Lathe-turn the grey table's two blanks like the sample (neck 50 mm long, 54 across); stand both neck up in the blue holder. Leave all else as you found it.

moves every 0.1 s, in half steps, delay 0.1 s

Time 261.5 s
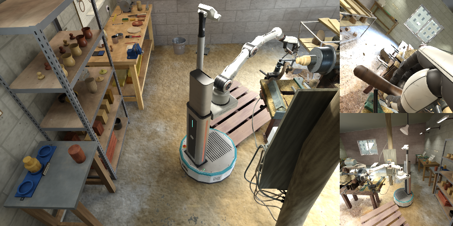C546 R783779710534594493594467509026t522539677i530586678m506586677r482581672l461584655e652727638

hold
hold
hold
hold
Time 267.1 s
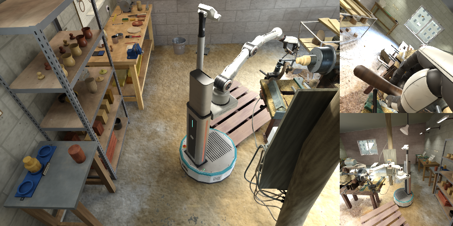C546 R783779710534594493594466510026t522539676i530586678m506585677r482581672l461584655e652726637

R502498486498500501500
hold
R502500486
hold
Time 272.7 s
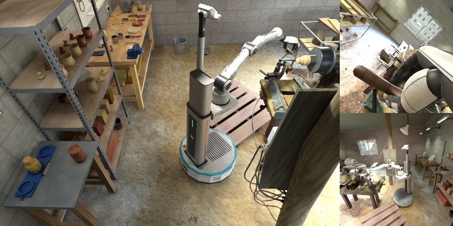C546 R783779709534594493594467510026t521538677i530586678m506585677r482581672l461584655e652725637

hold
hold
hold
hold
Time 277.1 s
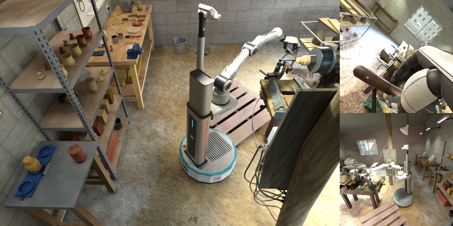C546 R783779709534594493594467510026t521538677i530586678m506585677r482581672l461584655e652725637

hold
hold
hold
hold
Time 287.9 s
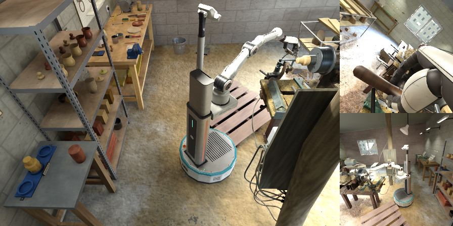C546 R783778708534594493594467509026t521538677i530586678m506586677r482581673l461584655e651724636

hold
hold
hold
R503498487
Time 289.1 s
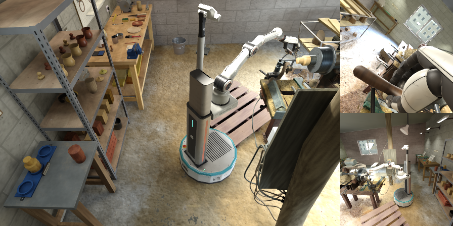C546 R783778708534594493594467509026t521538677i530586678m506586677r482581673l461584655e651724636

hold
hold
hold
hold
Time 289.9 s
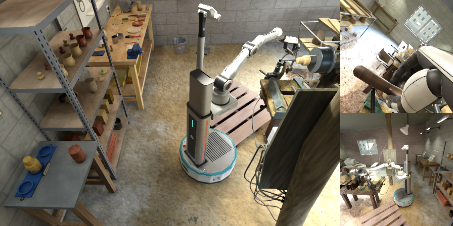C546 R783778708534594493594467509026t521538677i530586678m506586677r482581673l461584655e651724636

hold
hold
hold
hold
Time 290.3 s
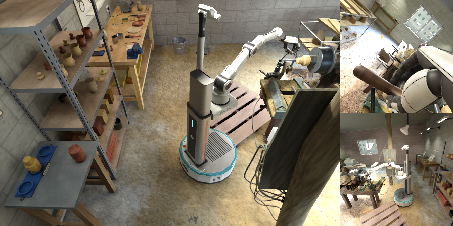C546 R783778708534594493594467509026t521538677i530586678m506586677r482581673l461584655e651724636

hold
Rt495527491i499485495r501496498
hold
hold
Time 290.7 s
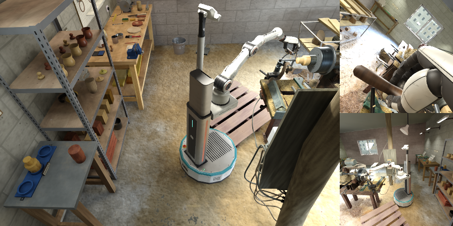C546 R783778708534594493594467509026t521539677i530586678m506586677r483581673l461584655e651724636

R501500488
R499500494
R499498503
R497496513
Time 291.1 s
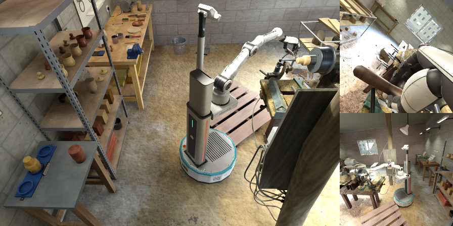C546 R783779708534594493594467509026t521538676i530586678m506586677r483581672l461584655e651725636

R494494519
R482482522
R471464522497500499500
R456442520
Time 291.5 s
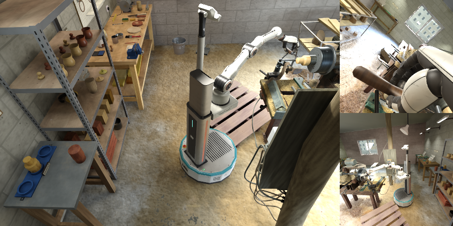C546 R781776713534594492594467509026t520538676i530585678m506586677r483582673l461584655e651728640

R445428515
R437426496500500504500
R433440478497500508500t498528492i500487495m500491496
R435456457495502512500
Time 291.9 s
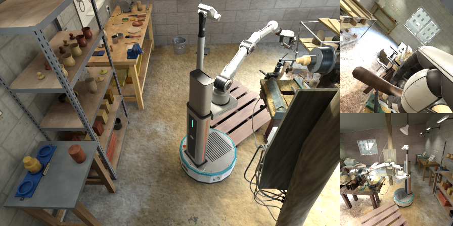C546 R770764716533594492594467509026t520538676i530585678m506586677r483582673l461584655e645719639

R435470439497504515500
R438478426497504517500
R436482418497504517500
R432482415497506517500
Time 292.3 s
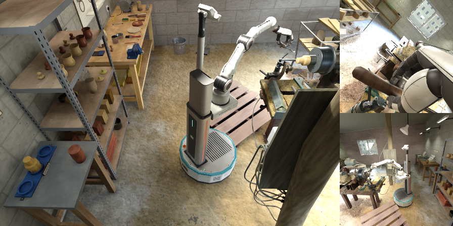C546 R756757704525596490597476508026t520538676i531585677m506586677r483582673l461584655e635703629

R431482414498506514500
R431482412498506514500t499528492i499488496
R431484412499506516500
R429484413501506515500
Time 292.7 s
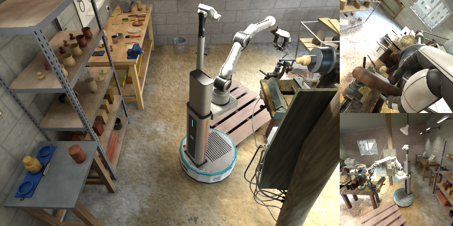C546 R741753687516598489599485505026t520538676i531585677m506586677r483582673l461584655e623690615

R431482412502508513500
R431482412503508510500
R429482413503508510500
R429482413503510510500t500528492
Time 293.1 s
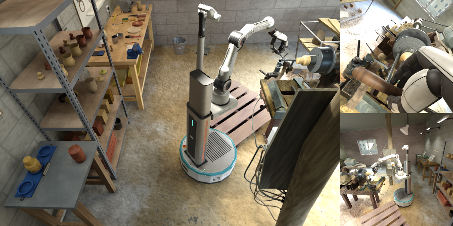C546 R723750666507599492600493499026t520538676i530585677m506586677r483582673l461584655e605681596

R429482413505510509500
R428484411506510508500
R431484414507510505500
R441486427507508505500
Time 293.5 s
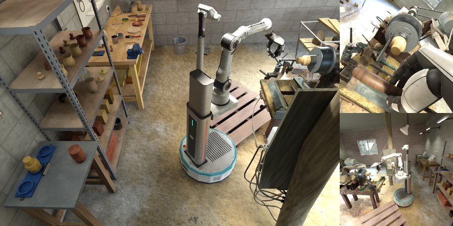C546 R707746648502600498600497491026t520538676i530585677m506586677r483582673l461584655e588680582

R456488444505508504500
R475494468
Rt501528492
hold
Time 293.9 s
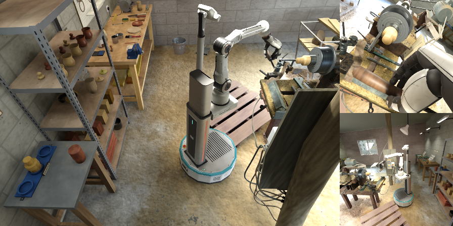C546 R699744639501600502599499487026t520538676i530585677m506586677r483582673l461584655e580681576

hold
hold
hold
hold
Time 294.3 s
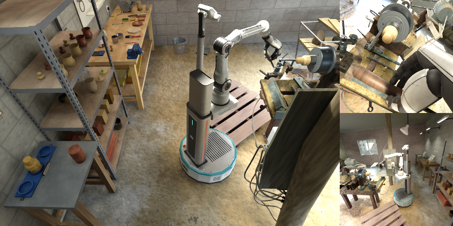C546 R699745639500600501599500487026t520538676i530585677m506585677r483582673l461584655e581681577

R502498499
hold
hold
hold
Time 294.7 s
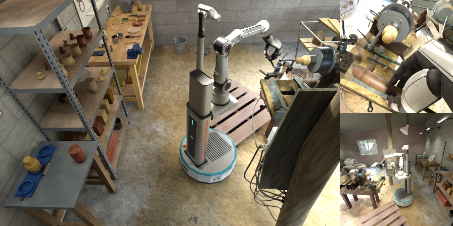C546 R700745639500600501599500487026t520538676i530585677m506585677r483582673l461584655e581681577

Rt502528492
hold
hold
B499500499
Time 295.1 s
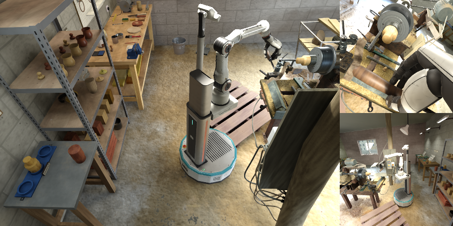C546 R700745639500600501599500487026t521538676i530585678m506585677r483582673l461584655e581681577

B495499494
B490497486
B484496478
B479495470
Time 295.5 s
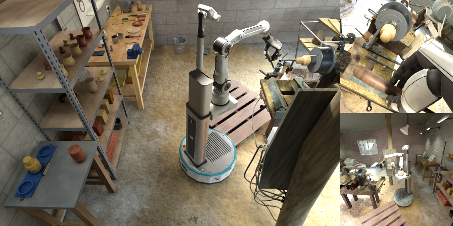C546 R699745633500600501599500484026t521538676i530585678m506585677r483581673l461584655e578681574

B473494463
B469492457
B464491450
B460491444
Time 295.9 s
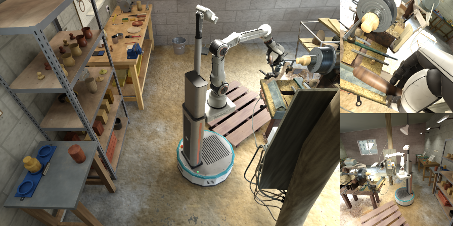C546 R696745610500600501596500472026t521538676i530585678m506585677r483581673l461584655e568681565

B455491438
B452490433
B449490429
B446489425
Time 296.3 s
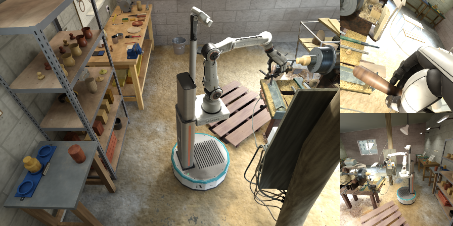C546 R685745573500600501589500454026t521538676i530585678m506585677r483581673l461584655e550681553

B444489422
B442489420
B441489419
B441488418
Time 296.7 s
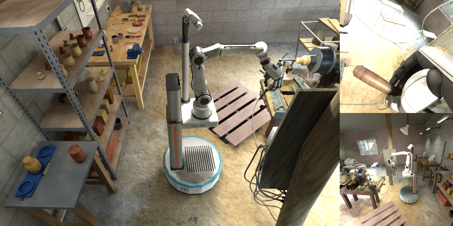C546 R661745532501600501576500435026t521538676i530585678m506585677r483581673l461584655e525681545

B440488416
B441489418
B442489420
B443489421
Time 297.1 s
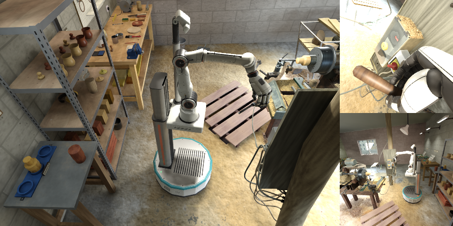C546 R632745499501600501559500420026t521538676i530585678m506585677r483581673l461584655e505681543

B446489425
B448489427
B451490432
B454491437
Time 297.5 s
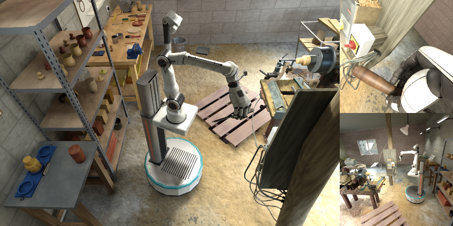C546 R589745471501600500537500407026t521538676i530585678m506585677r483581673l461584655e475681546

B459491443
R501498502498500501500 B464492449
B468493455
B473494462
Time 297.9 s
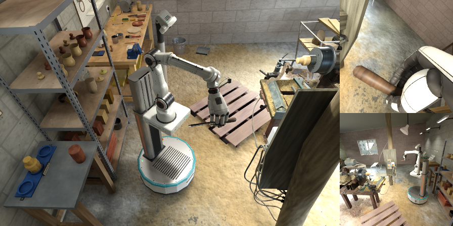C546 R561744461501600500522500402026t521538676i530585678m506585677r483581673l461584655e462681551

B478494469
B483495476
B489497484
B494499492
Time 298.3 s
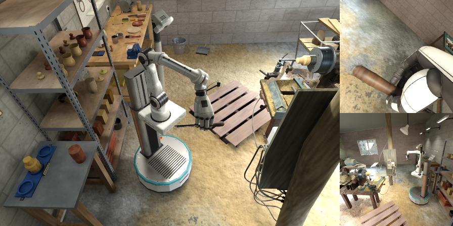C546 R541744456501600500512499401026t521538676i530585678m506585677r483581673l461584655e452681556

B499500497
B503500495
B506500489
B508499483
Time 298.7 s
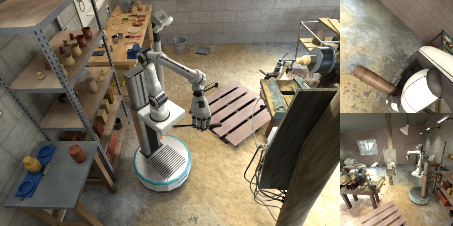C546 R539744455501600499510499401026t521538676i530585678m506585677r483581673l461584655e452681556

R499498498 B511499478
B513499472
Rt502528492m501490495r500495498 B516499467
B518498462
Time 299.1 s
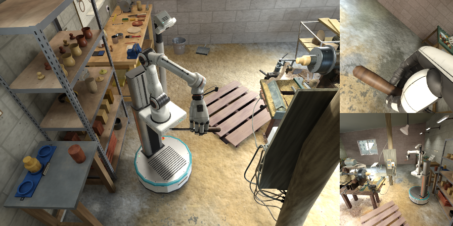C546 R535744446501600499504499400026t521538676i530585678m506585677r483581673l461584655e455681552

B520498457
B523498451
B525498447
B527497442
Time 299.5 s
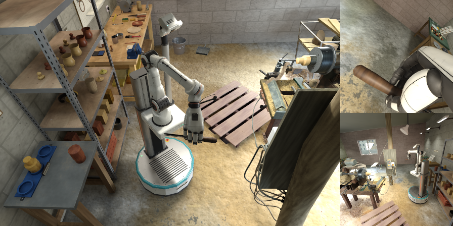C546 R524744426501600499489499401026t522538677i530585678m506585677r482580672l461584655e461681542

B529497439
B531497434
B532497432
B533496428
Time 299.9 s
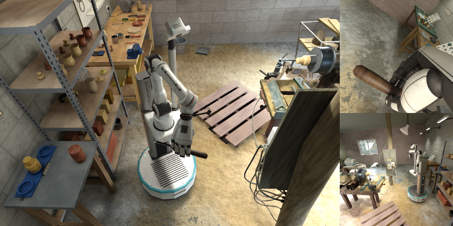C546 R506744405501600499470499405026t522538677i530585678m506585677r482580672l461584655e466681530

B535496425
B536495422
B537495421
B539495417
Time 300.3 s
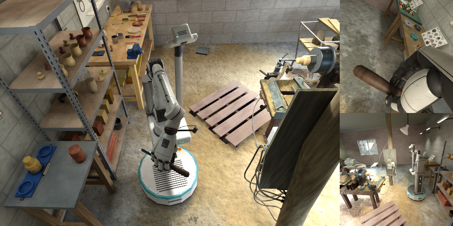C546 R479744384500600499449499414026t522538677i530585678m506585677r482580672l461584655e469681515

B539496417
B539495415
B539495415
B540495415
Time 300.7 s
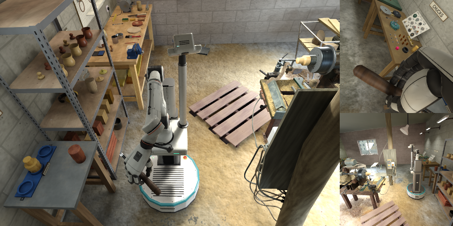C546 R449744370500600499431500428026t522538677i530585678m506585677r482580672l461584655e469681502

B540495415
B539495416
B539495417
B538496419
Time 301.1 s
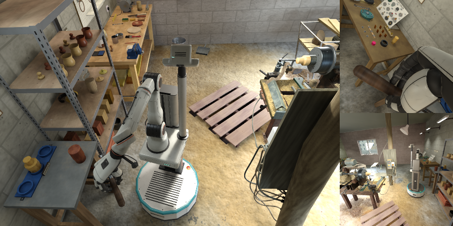C546 R406745363500600499413500451026t522538677i530585678m506585677r482580672l461584655e463681481

B538496418
Rt500528492m500491496 B537495421
B536495423
B535496426
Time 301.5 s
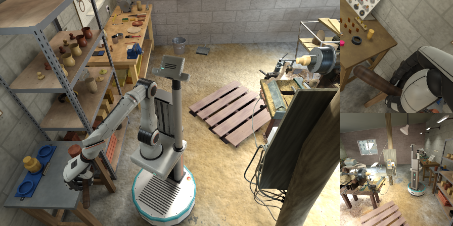C546 R370744366500600499404500474026t522538677i530585678m506585677r482580672l461584655e454681468

B533497429
B532497431
B530497436
B528497440
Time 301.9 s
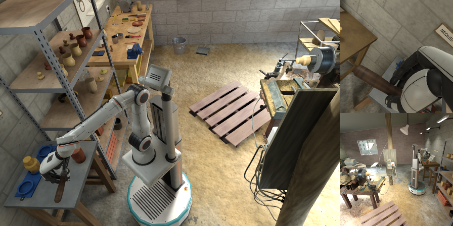C546 R340745377500600499400500495026t522538677i530585678m506585677r482580672l461584655e444681458

B526497443
B524497448
B523498452
B520499458
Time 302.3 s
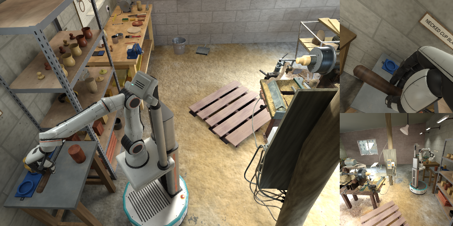C546 R318744390499600499401500512026t522538677i530585678m506585677r482580672l461584655e435681452

B517499463
B515499468
B513499474
B510499479
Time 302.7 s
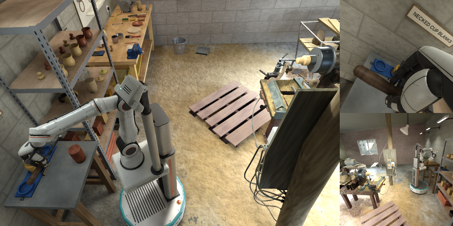C546 R307744398499600499402500522026t522538677i530585678m506585677r482580672l461584655e430681449

B507499484
B505500489
hold
hold
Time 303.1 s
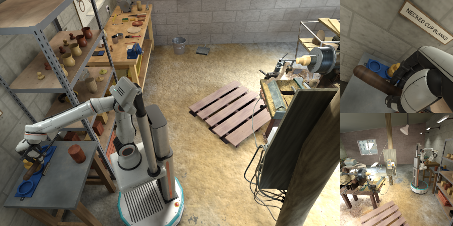C546 R301744404499600499404500527026t522538677i530585678m506585677r482580672l461584655e427681448

hold
hold
hold
hold
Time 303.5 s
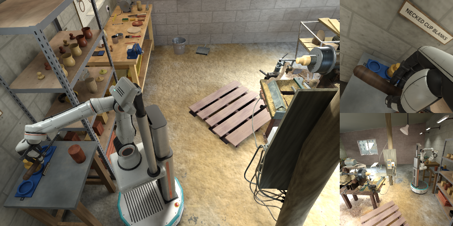C546 R301744403499600499404499527026t522538677i530585678m506585677r482580672l461584655e427681448

hold
hold
R496514505504494503500
R490532507505490506500
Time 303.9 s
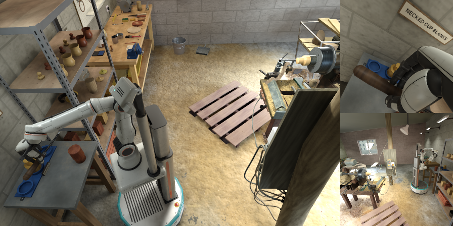C546 R301744403499600499404499527026t522538677i530585678m506585677r482580672l461584655e427681448

R488550511509486509500
R486558512511482512500
R484564513508482512500
R483564515507482510500
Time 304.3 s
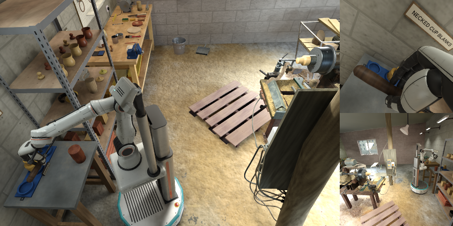C546 R297756406492599506401491514026t522538677i530585678m506585677r482580672l461584655e428681448

R483566515507482510500
R483566515505482509500
R481564516504482507500
R481564516503484505500
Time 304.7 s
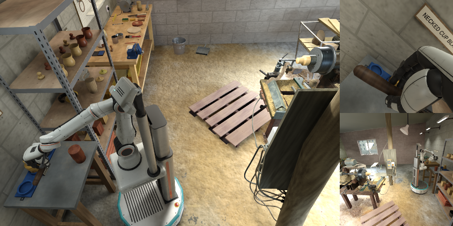C546 R294769408486599508401485502026t522538677i530585678m506585677r482580672l461584655e427681447

R481564516501484506500t499529491
R481564516500484504500
R481564516497486504500
R480562517496486502500
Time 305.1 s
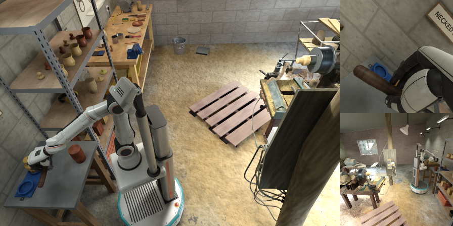C546 R289783411482598507402482489026t522538676i530585678m506585677r482580672l461584655e422680444

R480562519496486500500
R479562520494488501500
R480562522491488500500
R480562522490488498500
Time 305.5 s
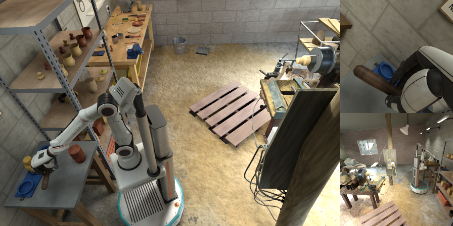C546 R284800414481598500404482478026t522538676i530586678m506585677r482580672l461584655e406680440

R480558522488488499500
R480558522486488498500
R480560522486488498500
R480562522486490498500
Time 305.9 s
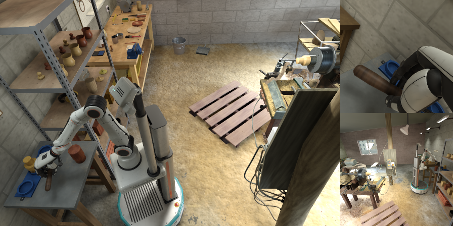C546 R280814418484598488406481471026t522538676i530586678m506585677r482580672l461584655e389683441

R480564519484490499500
R484560517485492501500
R488558513489494501500
R495554507
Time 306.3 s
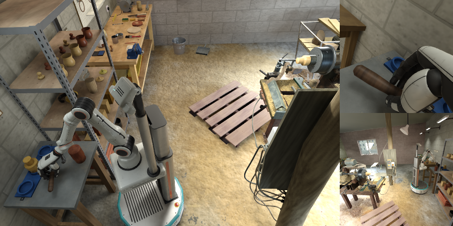C546 R276826421486596477408479466026t522538676i530586678m506585677r482580672l461584655e374689445

R499544503498500501500
R501532502
R501516502
hold
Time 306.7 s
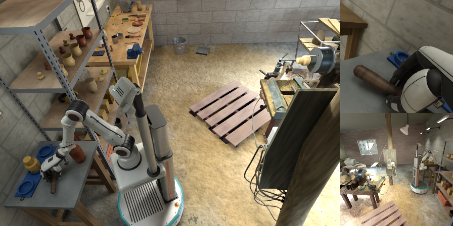C546 R275837421486596474409478465026t522538676i530586678m506585677r482580672l461584655e364695448

hold
hold
hold
hold
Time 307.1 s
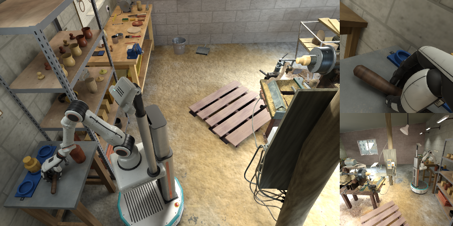C546 R275838421486596474409477466026t522538676i530586678m506585677r482580672l461584655e364695447

R502496499
R504496498
hold
hold
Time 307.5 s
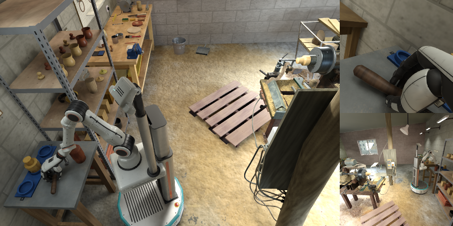C546 R275837421486596474409478466026t522538676i530586678m506585677r482580672l461584655e364695447

hold
hold
hold
R501500502t498528492i499487496m500492497r501495498
